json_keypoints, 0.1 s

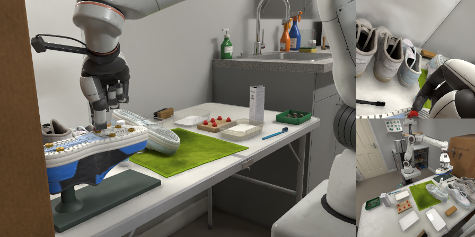R 551 323 858, 3 -2 -100, 83 -56 4, 1, tips 22 50 155, 26 82 158, 9 63 90, -14 60 80, -31 59 72. Base. Camera -112 767 1072, 66 -71 -24, -74 -67 -3
{"arm": {"points": [547.5, 325.3, 977.6, 542.4, 328.6, 857.3, 560.2, 316.6, 858.1], "thumb": [21.5, 49.7, 155.1], "index": [26.2, 81.6, 157.8], "middle": [8.9, 63.2, 89.8], "ring": [-14.4, 59.6, 79.9], "little": [-31.1, 59.1, 72.0]}, "base": [0.0, 0.0, 0.000]}

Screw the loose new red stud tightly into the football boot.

{"arm": {"points": [546.7, 323.9, 976.6, 542.2, 326.6, 856.3, 558.7, 315.4, 857.1], "thumb": [21.5, 48.7, 155.1], "index": [25.2, 81.6, 157.8], "middle": [8.9, 62.1, 90.9], "ring": [-14.3, 58.4, 81.0], "little": [-31.1, 59.1, 73.1]}, "base": [0.0, -0.1, 0.000]}
